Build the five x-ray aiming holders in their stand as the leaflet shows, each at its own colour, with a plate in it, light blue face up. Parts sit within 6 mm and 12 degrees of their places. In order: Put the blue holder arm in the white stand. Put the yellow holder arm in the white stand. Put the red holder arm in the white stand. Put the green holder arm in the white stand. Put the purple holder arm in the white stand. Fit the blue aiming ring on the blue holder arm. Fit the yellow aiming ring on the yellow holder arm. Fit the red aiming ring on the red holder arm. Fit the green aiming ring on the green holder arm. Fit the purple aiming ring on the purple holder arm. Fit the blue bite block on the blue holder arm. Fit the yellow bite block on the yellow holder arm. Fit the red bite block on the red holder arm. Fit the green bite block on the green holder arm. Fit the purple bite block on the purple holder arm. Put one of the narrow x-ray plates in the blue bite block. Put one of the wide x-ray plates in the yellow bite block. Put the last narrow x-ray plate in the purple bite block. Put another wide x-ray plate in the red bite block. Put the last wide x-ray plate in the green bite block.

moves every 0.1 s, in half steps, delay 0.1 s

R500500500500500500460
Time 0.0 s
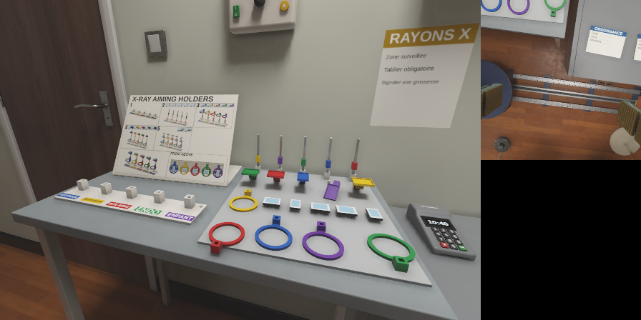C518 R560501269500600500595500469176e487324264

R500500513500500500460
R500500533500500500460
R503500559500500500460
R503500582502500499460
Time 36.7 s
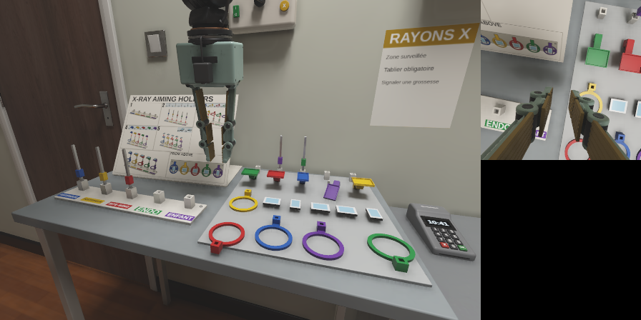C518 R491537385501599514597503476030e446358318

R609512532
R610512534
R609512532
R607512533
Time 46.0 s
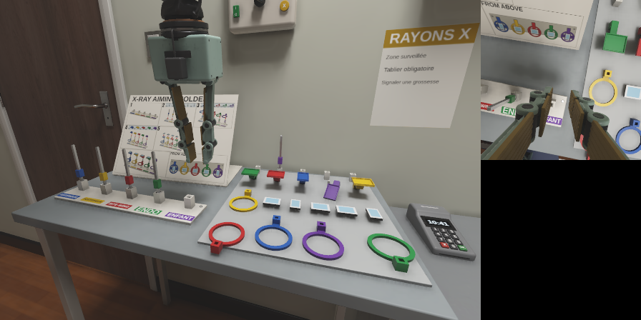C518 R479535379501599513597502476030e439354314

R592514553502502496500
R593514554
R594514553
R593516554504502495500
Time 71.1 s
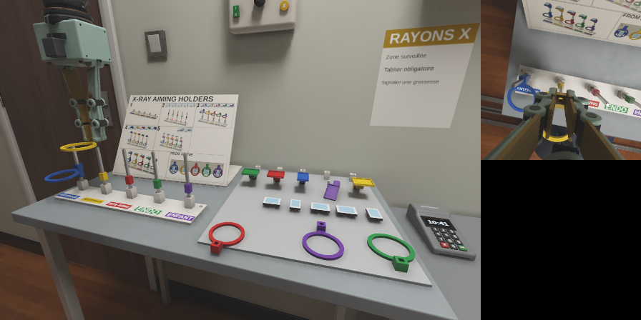C518 R405524390499600500597501476015e400349315

R500520500
R498526501
R498528501502500499500
R500542500
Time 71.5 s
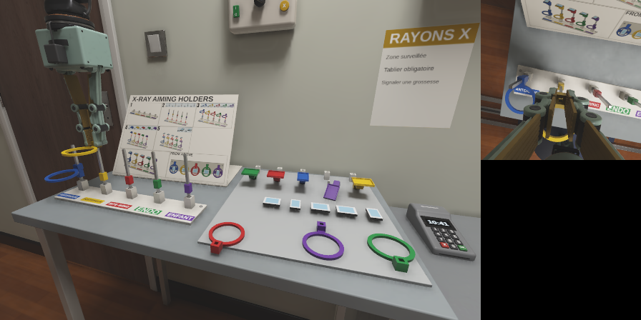C518 R404530391500600500597500476015e400351320

R502558499503500500500
R500560500
R499552498
R499536498
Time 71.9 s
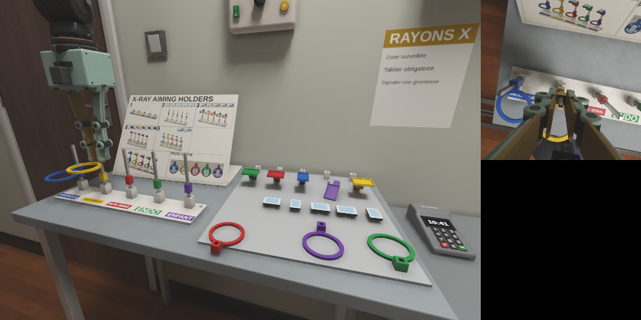C518 R404541391499600500597501476015e401356331

R502522499502500499500
R500508500
hold
R500500500
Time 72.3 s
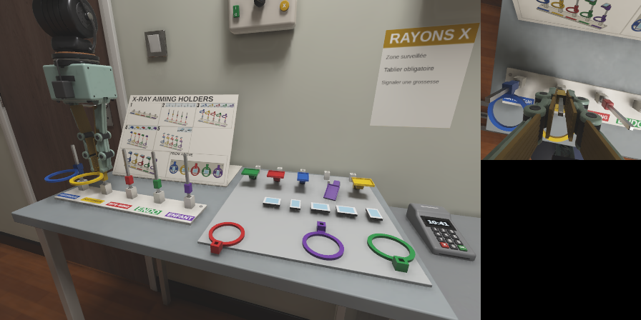C518 R404545390500600501597500476015e401357333

hold
R500500500500500500517
hold
hold
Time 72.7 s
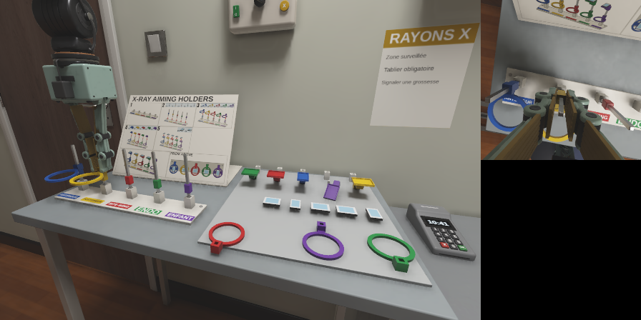C518 R404545390500600501597500476017e401357333

hold
hold
hold
R499498498
R496488488500508500500
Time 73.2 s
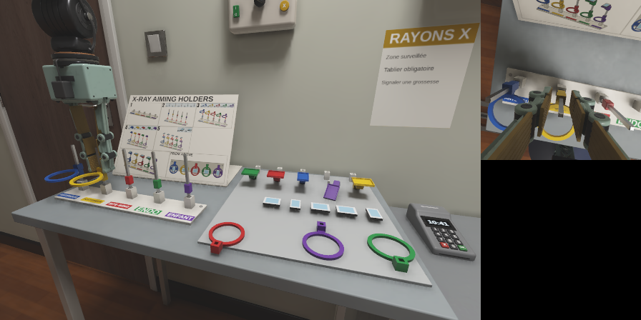C518 R404545390500600501597500476032e401357333

R495474474500518500500
R496454455500532500500
R497444441500546500500
R507444437500556500500
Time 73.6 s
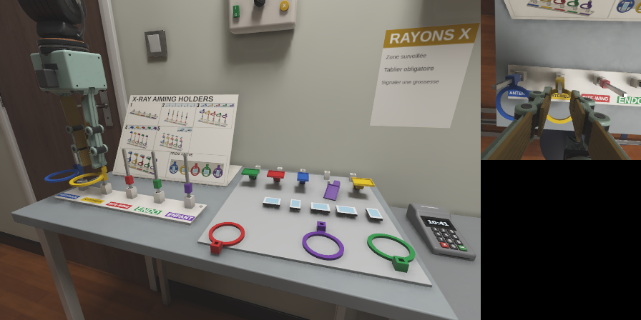C518 R403536381501600502589500454032e400350319

R519454437498562501500
R533468441497564502500
R545478447497564502500
R556492454496564501500
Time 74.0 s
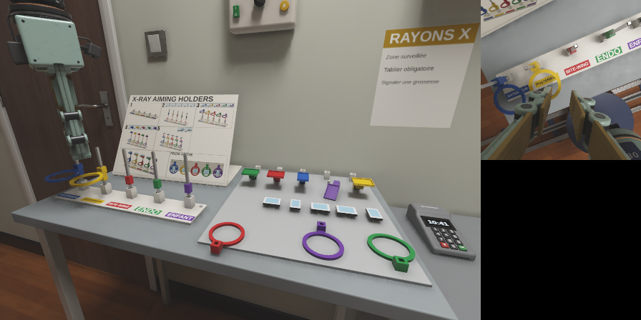C518 R410528368500600503557502418032e402344302

R562500459496566501500
R569510464496566498500
R575514467496566498500
R575516470498564497500
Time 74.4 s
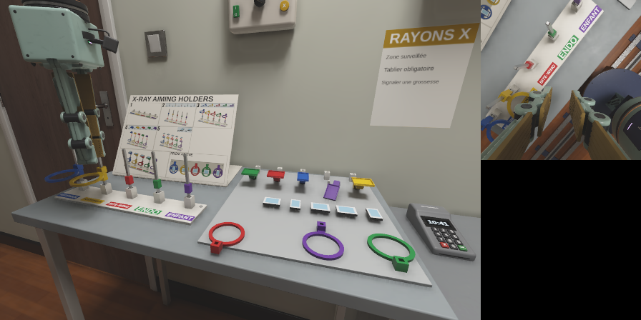C518 R426530359498600502503502400032e409344299

R577516468498564497500
R575516467496566495500
R578516467496566495500
R575516467496564495500
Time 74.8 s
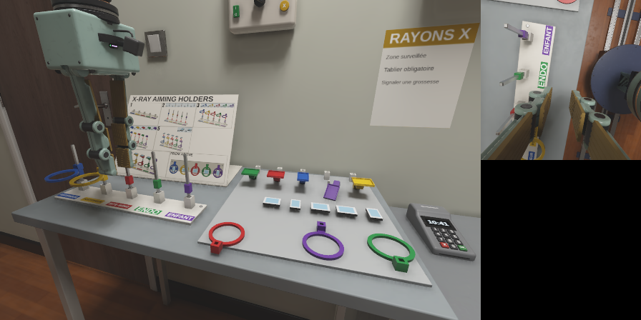C518 R441533353498600502460501408032e417345299

R577516466496564495500
R577518468496566495500
R578516467496566495500
R578516470496564495500
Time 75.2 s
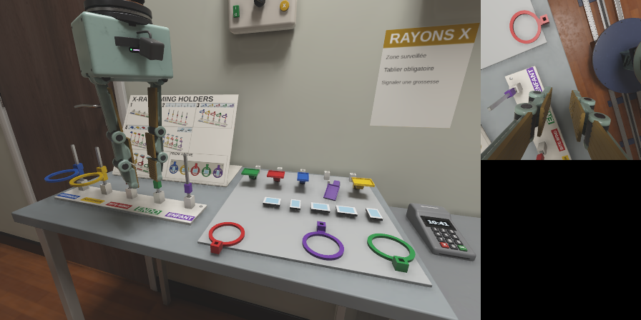C518 R457536346498600502421499439032e427347300

R577516468496564495500
R577520466496566495500
R575522467496566495500
R575528470496564495500
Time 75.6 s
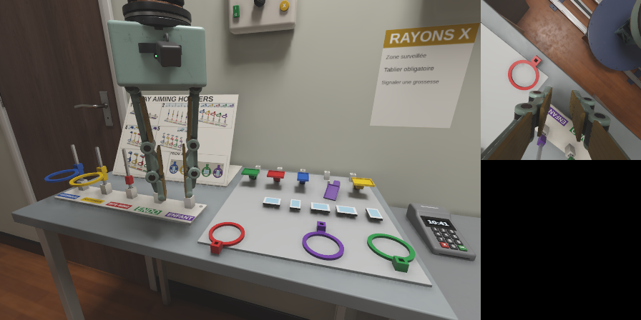C518 R474540338498600502401498485032e439350300

R571532470496562495500
R559540475496554495500
R544544481496544495500
R526540488496528495500
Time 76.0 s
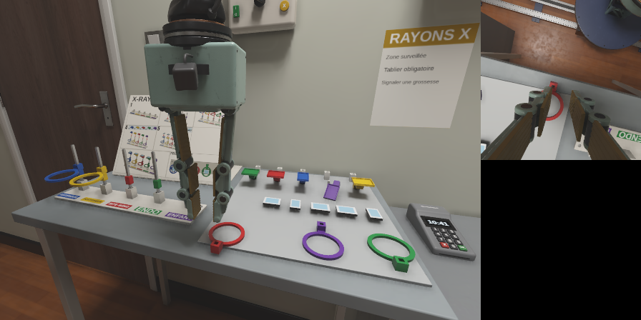C518 R486548333498600501403498526032e452355303

R512530493496514495500
R504516499
hold
hold
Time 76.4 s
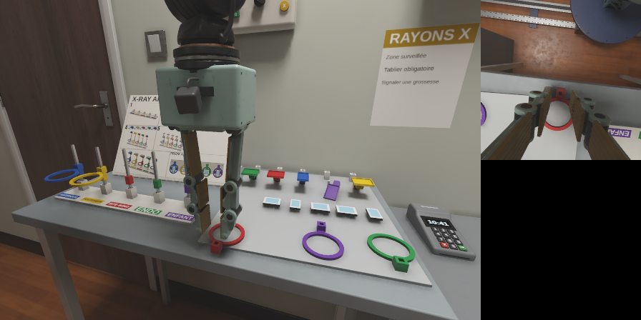C518 R488552332500600500405500532032e456357306

hold
R500516500
R500530500
R502534499
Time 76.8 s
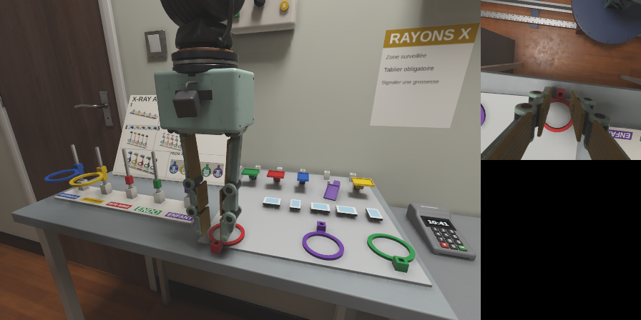C518 R488557333500600499405500532032e458359308

R500530497
R500524500
R500514500
R500504500
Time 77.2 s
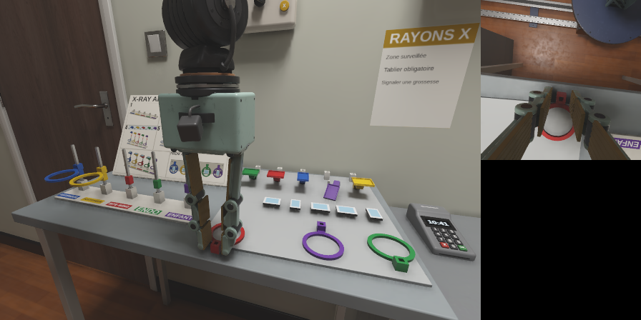C518 R488561332500600499405500532032e463363312

R500502500
hold
R500500500500500500468
hold
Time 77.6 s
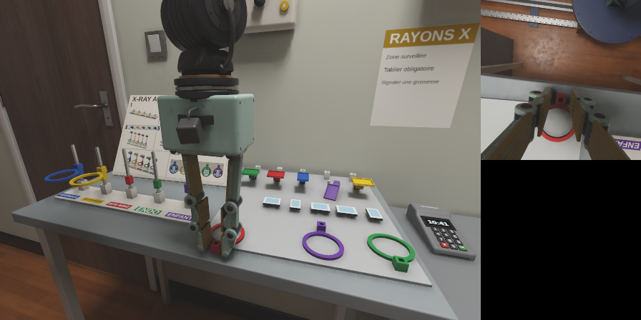C518 R488561332500600499405500532026e463363312

hold
hold
hold
hold
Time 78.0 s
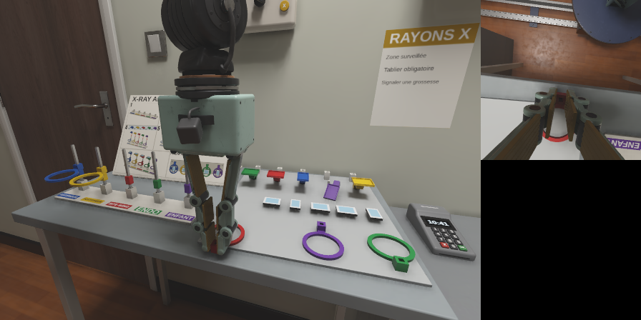C518 R488561332500600499405500532015e463363312

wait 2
R498484501500498500500
R497468502500494500500
R489456509500480500500
R481454518500464500500
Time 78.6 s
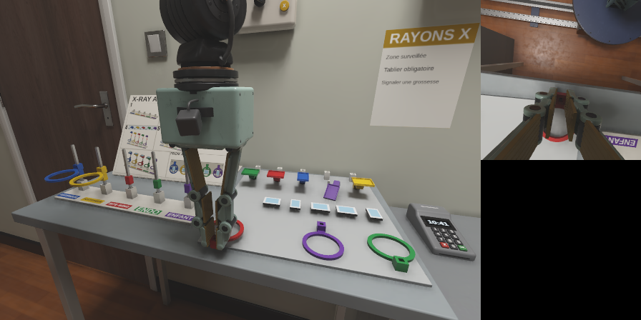C518 R487556333500600500404501528015e457359308

R470450523498448501500
R465450527500438503500
R464456528500436503500
R463462531500436503500
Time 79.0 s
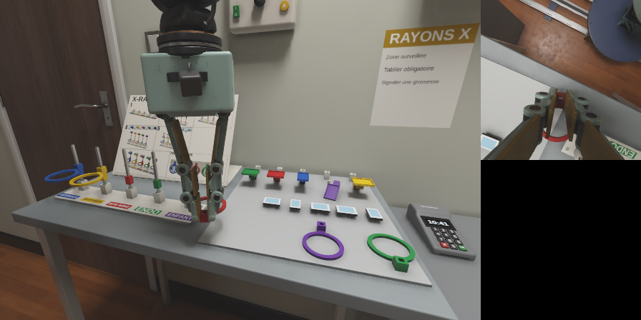C518 R481545338501600499401501487015e444352304

R462466532501434504500
R462466532502434503500
R460468531502436503500
R462470532501436504500
